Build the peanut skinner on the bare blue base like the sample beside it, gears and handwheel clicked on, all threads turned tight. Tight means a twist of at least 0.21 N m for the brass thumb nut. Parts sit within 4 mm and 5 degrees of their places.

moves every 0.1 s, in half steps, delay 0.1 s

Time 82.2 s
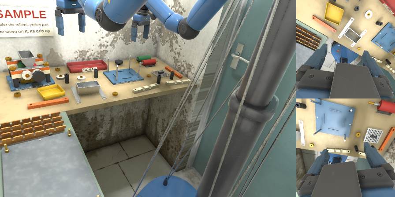C531 R497585550500600500559500580094e551550496 L425568485500600500559500580094e475534427

hold
B502500497
B506499490
B511498481
B516498472
B521497463
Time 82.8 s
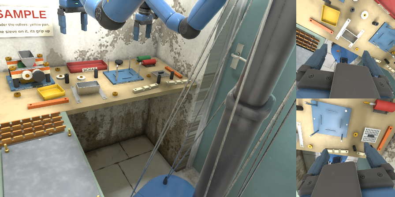C531 R502584556500600500564500577094e553550500 L427568495500600500564500577094e473534435

B525496457
B527495453
B528495451
B528495449
B527496451
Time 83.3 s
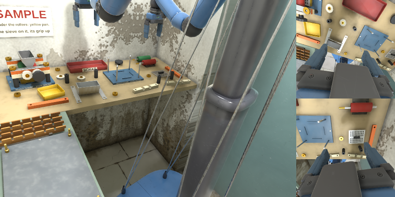C531 R518585576500600500575500566094e558550510 L433568528500600500575500566094e470534457

B525496455
R500498497 L500498497 B523496460
B519497466
B514498474
B509499483
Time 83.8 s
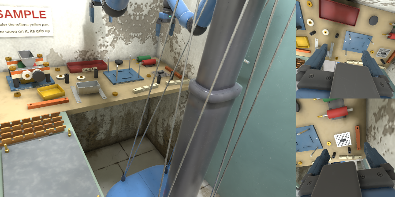C531 R536585591500600500585500553094e565550520 L444568557500600500585500553094e470534483

hold
hold
hold
hold
hold
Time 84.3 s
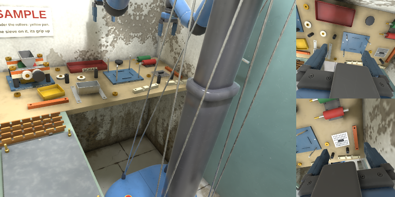C531 R538584591500600500586500551094e567550521 L446568559500600500586500551094e470534487

hold
hold
R500508500e500510500 L500508500e500510500
R500522497e500524500 L500522497e500524500
R500534497e500536500 L500534497e500536500
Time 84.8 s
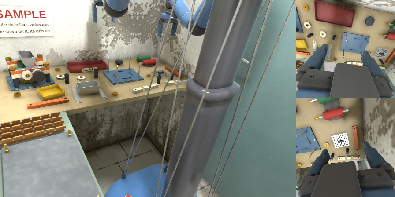C531 R538586592500600500586500551094e567551521 L446570560500600500586500551094e470534487

R500536500e500538500 L500536500e500538500
R500528500e500530500 L500528500e500530500
hold
R500500500
hold
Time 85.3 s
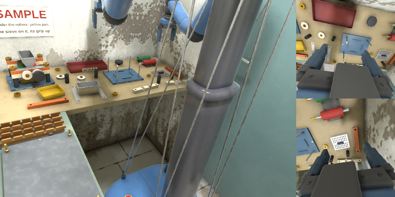C531 R538593592500600500586500551094e567559521 L446577560500600500586500551094e470542487

hold
hold
L489512483504498502500
L478526464508496504460
L469538443506496501460
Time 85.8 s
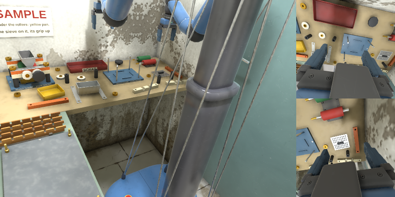C531 R538593592500600500586500551094e567558521 L445579557499600502585500552094e470544485

L461546426500496500460
L458550419497496500500
L459550420496498498460
L460550422494498499460
L460550422494496499466
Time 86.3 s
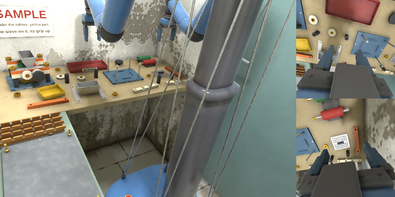C531 R538593592500600500586500551094e567558521 L434592536500600502584499555053e469555469

L460550422497496500500
L459550420500496500500
L459550420500496500500
L459550420500494500500
L458550422500494500500
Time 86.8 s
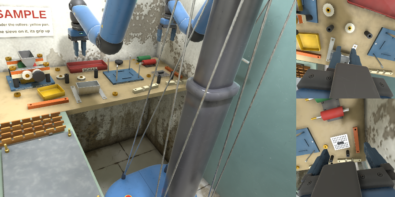C531 R538593592500600500586500551094e567558521 L423606514500600500581500558026e470563453

L459550423498492501500
L460552425498490501500
L460554425500490500500
L465560431500490500500
L469566440498492501500
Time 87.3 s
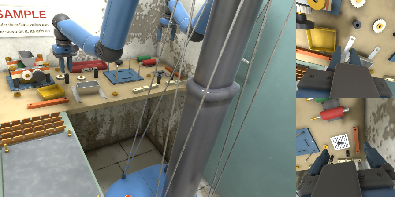C531 R538593592500600500586500551094e567558521 L412621493501600500576499565026e472566442

L481562462500494503500
L492550483
L499528496
hold
hold
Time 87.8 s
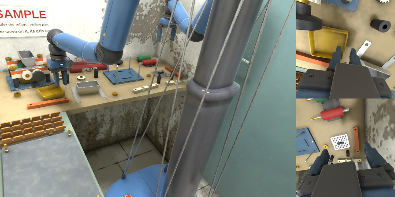C531 R538593592500600500586500551094e567558521 L408634486500600500574500568026e472567439

hold
hold
hold
L497514500
L494526499
L494532499
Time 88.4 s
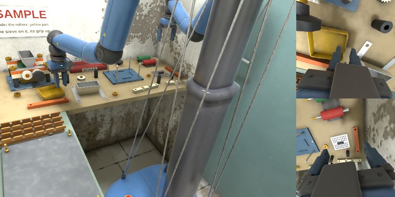C531 R538593592500600500586500551094e567558521 L408636486500600500574500568026e472567439

L499530498
L502518499
hold
hold
L500498500499500498474
hold
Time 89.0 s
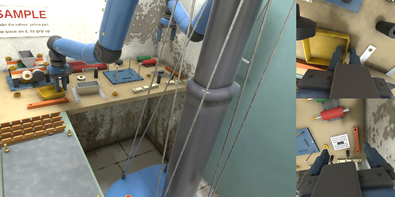C531 R538593592500600500586500551094e567558521 L407641486500600500574500568026e471566440

R500500500
hold
hold
hold
hold
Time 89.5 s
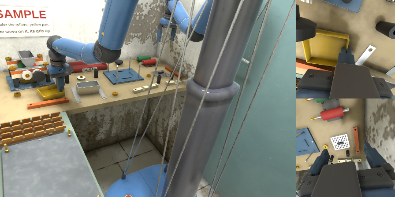C531 R538593592500600500586500551094e567558521 L407641486500600500574500568002e470566440

hold
hold
hold
L500500497
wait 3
L500468500
L500434500500498500500
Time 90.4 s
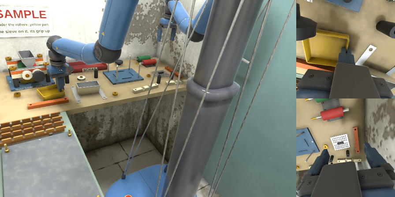C531 R538593592500600500586500551094e567558521 L407641485500600500574500568002e471566440

L502410503500494500500
L507398510500492500500
L515400526
L523412543500502500500
L533436566499506498500
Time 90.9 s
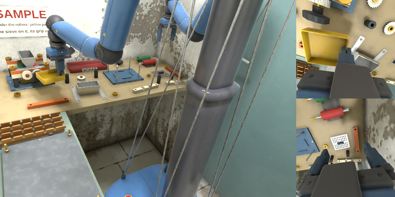C531 R538593592500600500586500551094e567558521 L409617488500600500571500571002e472566440

L545462582499510498500
L555480589500512500500
L561490589502512499500
L567494585502510499500
L574492580500510500500
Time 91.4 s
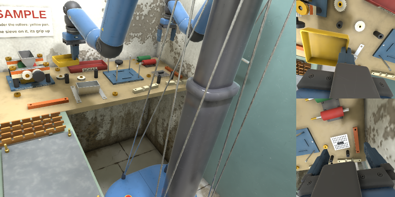C531 R538593592500600500586500551094e567558521 L422607510500600499577500564002e471564449

L578492576500510500500
L579492573502508499500
L583494570502508499500
L587492567502508499500
L589492560500508500500
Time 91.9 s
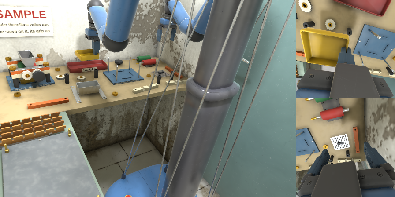C531 R538593592500600500586500551094e567558521 L444605531500600499582500557002e475561460

L591492556500508500500
L595492551502508499500
L596494547502508499500
L597504541500508500500
L591520534500506500500
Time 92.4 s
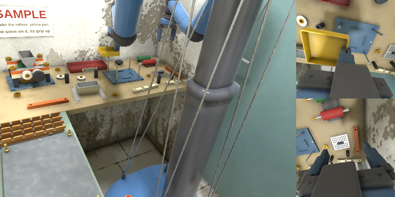C531 R538593592500600500586500551094e567558521 L470604547500600499586500551002e483558470

L575548526
L556574520
L533592513502498499500
L514598505502494499500
L503586500500494500500
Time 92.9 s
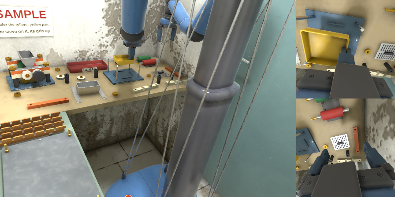C531 R538593592500600500586500551094e567558521 L488619554500600499587500549002e490555475

L499564498500496500500
L499534498
L499510498
hold
hold
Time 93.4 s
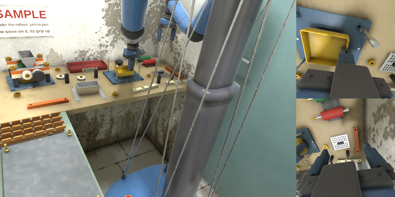C531 R538593592500600500586500551094e567558521 L489634554501600499586500552002e490552478

L497506500501498502500
L497514502
L500518503
L500516503
hold
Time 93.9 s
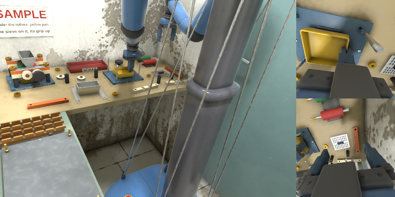C531 R538593592500600500586500551094e567558521 L488637555500600500585500552002e490552480

L500502497
L500500497
hold
L500500500500500500513
L500500500
hold
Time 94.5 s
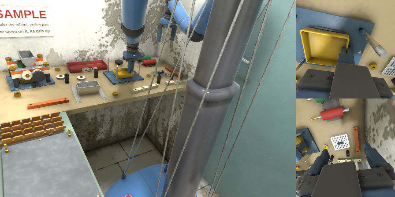C531 R538593592500600500586500551094e567558521 L488638555500600500585500552002e490551480

hold
hold
hold
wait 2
R499522486500518500460 L499474498
R498546471500538500460 L494450495
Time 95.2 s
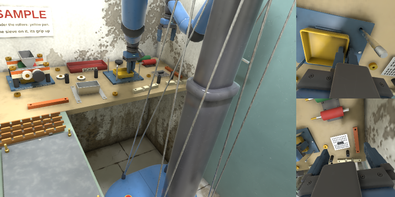C531 R538593592500600500586500551094e567558521 L488638555500600500585500552015e490551480

R499558463500558500460 L483442485500496500500
R500562460500574500500 L471444475500494500500
R500562460500580500460 L456452463500490500500
R498560461500582500460 L445462454500488500500
R498560464500582500467 L434472447498484501500
